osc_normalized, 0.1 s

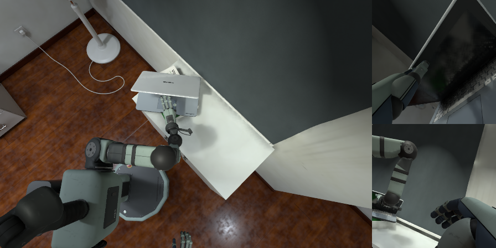R 399 -131 217, -18 81 -56, 50 56 65, 61, tips 13 3 104, 18 76 105, 3 76 105, -10 77 102. L 325 463 131, -16 60 -78, 23 -75 -62, 25, tips 47 -87 63, 23 -121 81, 2 -130 84, -15 -122 81. Camera 435 134 1163, -2 24 -97, 100 3 -1

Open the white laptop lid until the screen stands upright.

[0.000, 0.000, 0.000, 0.000, 0.000, 0.000, -0.51, 0.000, 0.000, 0.000, 0.000, 0.000, 0.000, 0.000, 0.000, 0.000, 0.000, 0.000, 0.000, 0.007, 0.099, 0.088, 0.000, 0.000, 0.000, 0.32, 0.000, 0.000, 0.000, 0.000, 0.000, 0.000, 0.000, 0.000, 0.000, 0.000, 0.000, 0.000]
